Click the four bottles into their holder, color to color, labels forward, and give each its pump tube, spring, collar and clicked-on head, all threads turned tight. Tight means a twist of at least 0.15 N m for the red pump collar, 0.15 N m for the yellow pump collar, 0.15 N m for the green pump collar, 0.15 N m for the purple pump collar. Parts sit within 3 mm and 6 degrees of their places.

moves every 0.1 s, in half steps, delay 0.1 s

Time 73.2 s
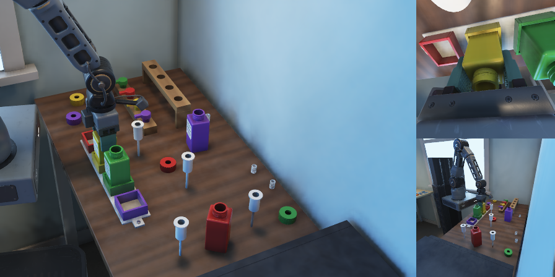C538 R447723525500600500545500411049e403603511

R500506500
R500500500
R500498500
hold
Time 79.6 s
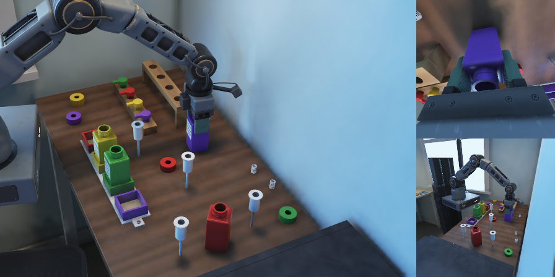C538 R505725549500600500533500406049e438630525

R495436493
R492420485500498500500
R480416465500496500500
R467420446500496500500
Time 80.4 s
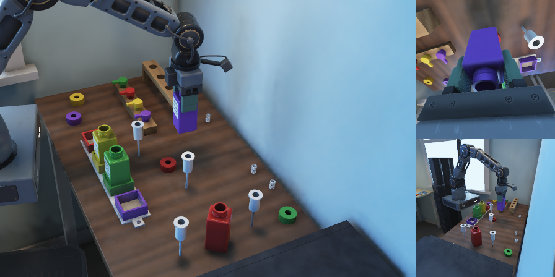C538 R496697533500600501537501407049e421611514

R445480407499496502500
R443486406500496500500
R440492406500496500500
R440500406499496502500
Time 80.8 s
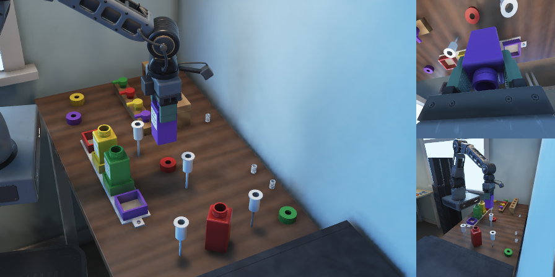C538 R484691513500600501540501408049e408604506

R446514408497496500500
R448532412497496500500
R456558427499496502500
R470580449500496500500
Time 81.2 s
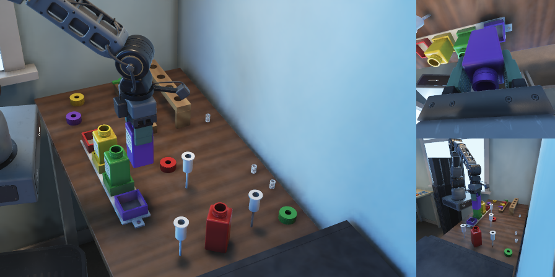C538 R471694492500600500542500409049e398601501

R486582473500496500500
R495570491
R500548500
R502534501
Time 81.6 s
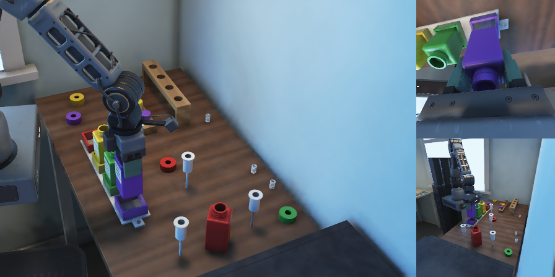C538 R467710485500600501545500411049e405603498

R500518500
hold
hold
hold
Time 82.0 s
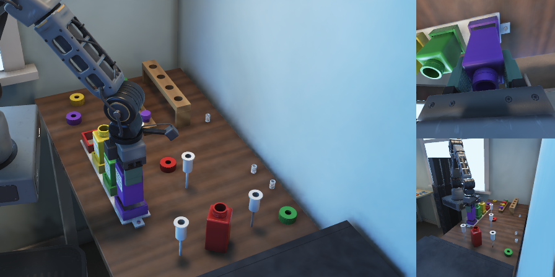C538 R467714485500600500545500411049e408604497

R500508500500498500500
R501514498
R503518500
R502518501
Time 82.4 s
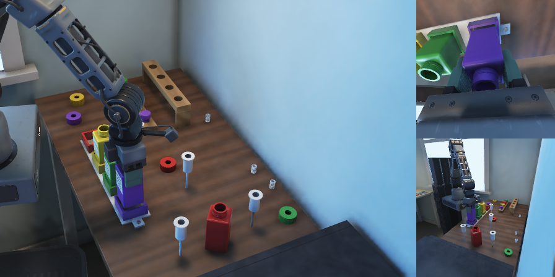C538 R467716485500600500545500411049e409605497

R500520500
R500522500
R500524500
R500522500
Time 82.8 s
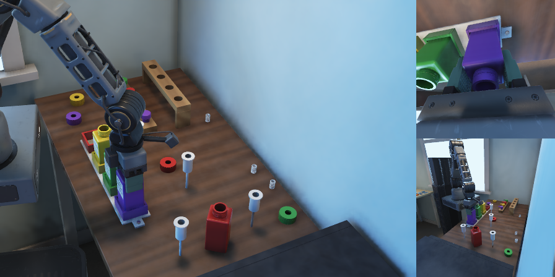C538 R467720485500600500545500411049e412606496

R500524500
R500526500
R500520500
R503522500
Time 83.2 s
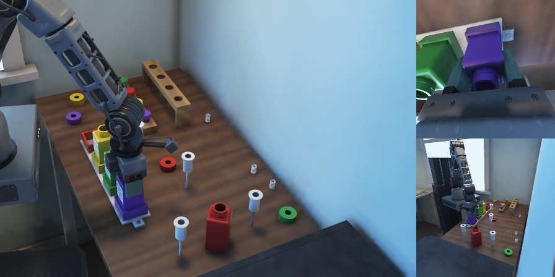C538 R467723485500600500545500411049e415608496

R503526500
hold
R503528500
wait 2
R501520498
R500514500
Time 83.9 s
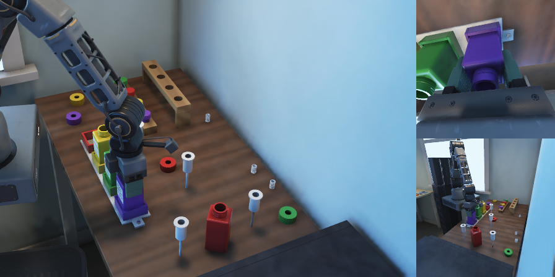C538 R467723485500600500545500411049e416608496

R500506500
R500500500
R500498500
hold
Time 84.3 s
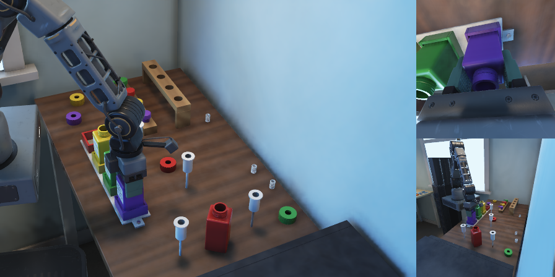C538 R467723485500600500545500411049e415608496

hold
R500502500
hold
hold
hold
R500502500500500500521
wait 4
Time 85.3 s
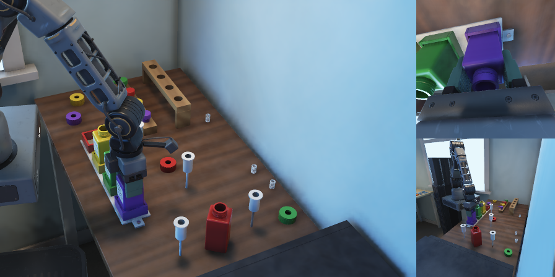C538 R467723485500600500545500411050e415608496

hold
hold
hold
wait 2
R500486500
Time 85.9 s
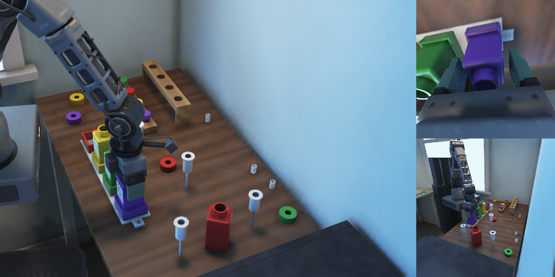C538 R467723485500600500545500411070e415608496

R500466500
R500456500
R501452498500502500500
R514442493500512500500
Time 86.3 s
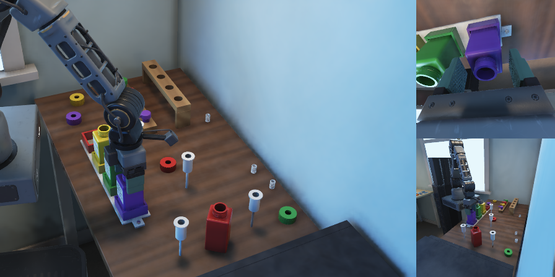C538 R467717485500600500545500411070e410605497

R530432486500522500500
R556442474500528500500
R579460461500530500500
R591484456500532500500
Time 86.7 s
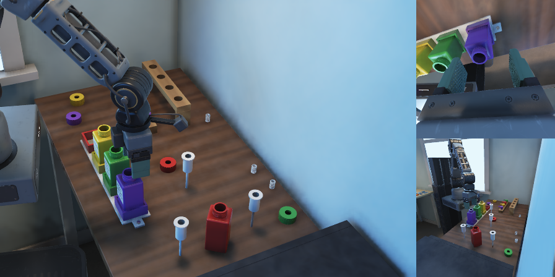C538 R474703482501600500532500405070e407604497

R597500456500532500500
R597512456500532500500
R595518454500532500500
R595522454500532500500
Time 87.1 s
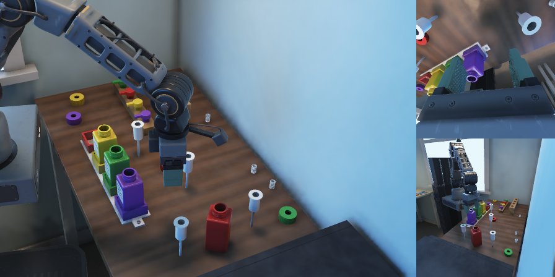C538 R495701473500600500508500400070e422612492

R590524458498530499500
R572526466498524499500
R555524475500518497500
R534526484500512497500
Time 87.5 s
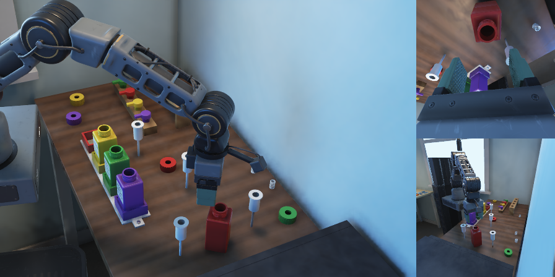C538 R514706464499600500486500401070e437628486

R516526493500506500500
R505516497500502500500
hold
hold
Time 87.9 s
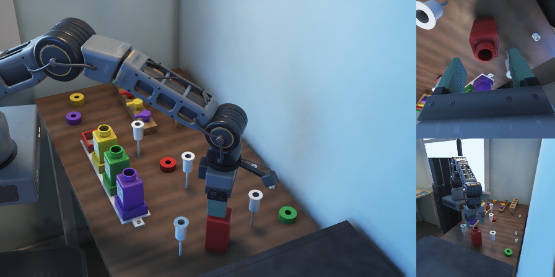C538 R519710462500600500480500402070e441634484

hold
R502516501
R502530501
R502542501
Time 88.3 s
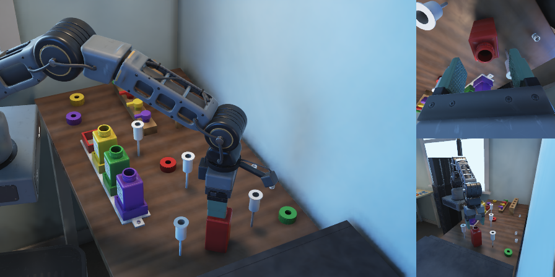C538 R519711462500600500480500402070e442634484

R500550500
R500548500
R500542500
R500530500
